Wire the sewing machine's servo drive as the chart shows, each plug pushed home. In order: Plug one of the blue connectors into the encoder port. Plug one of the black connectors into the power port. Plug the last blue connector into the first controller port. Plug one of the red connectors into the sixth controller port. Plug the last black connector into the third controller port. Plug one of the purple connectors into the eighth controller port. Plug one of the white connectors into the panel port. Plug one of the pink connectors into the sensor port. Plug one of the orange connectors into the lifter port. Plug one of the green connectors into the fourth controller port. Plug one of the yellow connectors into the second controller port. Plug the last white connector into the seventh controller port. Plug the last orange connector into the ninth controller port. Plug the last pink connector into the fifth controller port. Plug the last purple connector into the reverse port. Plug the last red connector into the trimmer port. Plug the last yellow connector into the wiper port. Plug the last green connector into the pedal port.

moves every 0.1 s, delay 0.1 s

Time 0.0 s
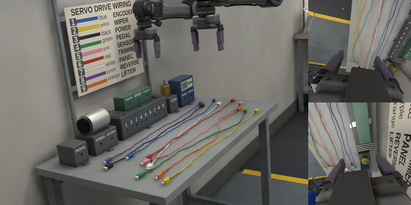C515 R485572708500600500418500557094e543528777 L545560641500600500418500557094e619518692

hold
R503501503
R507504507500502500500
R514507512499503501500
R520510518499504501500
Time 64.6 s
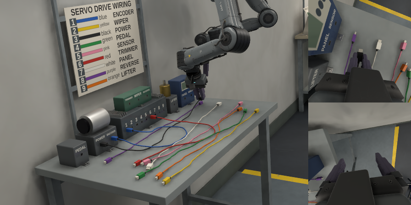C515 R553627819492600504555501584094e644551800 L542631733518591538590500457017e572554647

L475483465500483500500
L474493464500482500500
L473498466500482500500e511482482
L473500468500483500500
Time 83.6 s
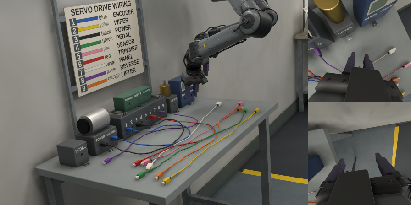C515 R553627819492600504555501584094e644551800 L531623717489591540597500525028e589539634

L526501515500518500500
L526501515500518499500
L527502515500518499500
L527505515501518500500
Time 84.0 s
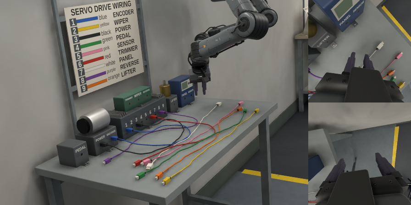C515 R553627819492600504555501584094e644551800 L542624724501591542600500498028e586541634

L529508516501517500500
L529511515500517500500
L527514514500516500500
L523516511500514499500
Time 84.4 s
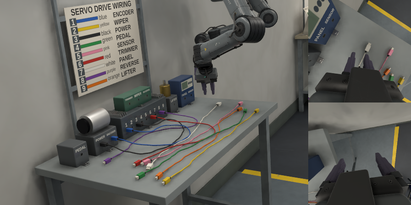C515 R553627819492600504555501584094e644551800 L554627732512591540596500471028e584545638

L518516508500510499500
L512513506500506500500
L508510503
L504506501
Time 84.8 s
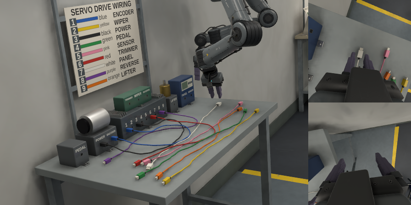C515 R553627819492600504555501584094e644551800 L562634736519591538590500456028e582549642

L502503500
hold
hold
hold
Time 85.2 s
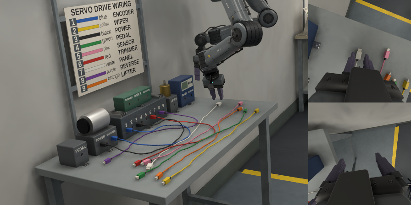C515 R553627819492600504555501584094e644551800 L564636737519591538589500455028e583549643

L499504501500503500500e500503504
L499509501500505500500
L499513501500504500500
L500515500500503500500
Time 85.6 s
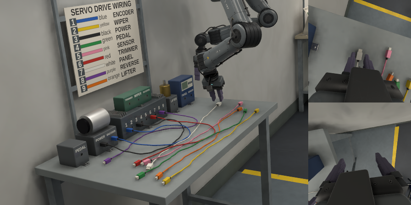C515 R553627819492600504555501584094e644551800 L563638737521591537587500451028e582550644

L500513499500502500500
L500508500
L500504500
hold
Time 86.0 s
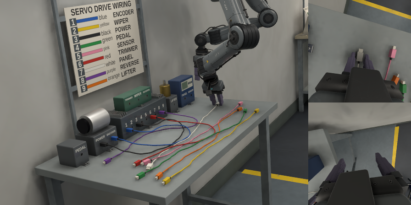C515 R553627819492600504555501584094e644551800 L563643737522591536586500449028e581552646

hold
L500499500500500500472
hold
hold
hold
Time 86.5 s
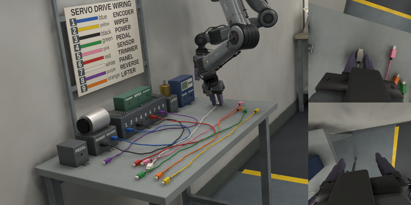C515 R553627819492600504555501584094e644551800 L563643737522591536586500449021e581552646

hold
hold
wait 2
L500493500
L499484500500499500500
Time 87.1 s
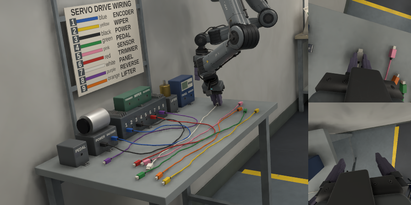C515 R553627819492600504555501584094e644551800 L563643737522591536586500449017e581552646

L499480501500494500500
L498480501500488500500
L498481501500485500500
L497481502500483500500
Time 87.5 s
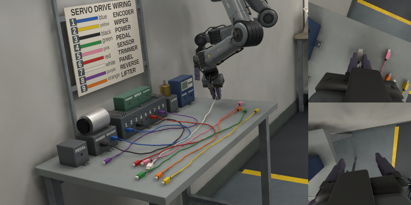C515 R553627819492600504555501584094e644551800 L562634737517591539592500460017e584549643

L495482502500481500500
L494483502500481500500
L492485503500482501500e521490498
L490487504500482501500e521492501
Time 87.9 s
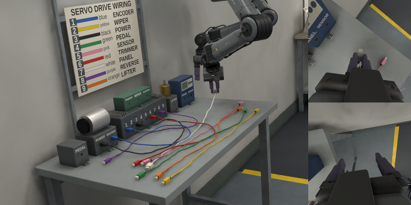C515 R553627819492600504555501584094e644551800 L560626738506591542599500488017e592544640

L488490504500482500500
L485493503500482500500
L484496504500481500500
L485499505500481501500
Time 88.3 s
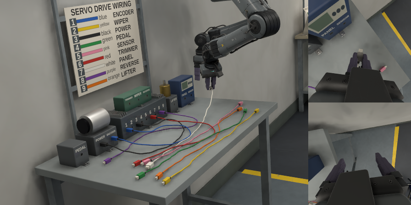C515 R553627819491600504555501584094e644551800 L554622739494591542599499516017e599542642

L485502505500482501500
L484504504500482500500
L484505505500482500500
L485506505500482501500
